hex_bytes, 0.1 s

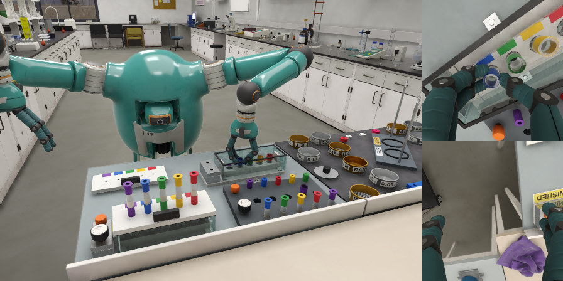R -455 290 603, 0 100 -1, 99 0 15, 126, tips 0 -75 146, 12 74 147, -12 74 147. L 104 464 865, -5 100 4, 94 6 -33, 11, tips 0 16 145, 12 -12 147, -12 -13 147. Camera 527, 0 41 91, 100 -1 0

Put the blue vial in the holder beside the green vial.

800800800800800800000800800800800800800800800800800800800800800800FFF8008188098007E68078007F1807
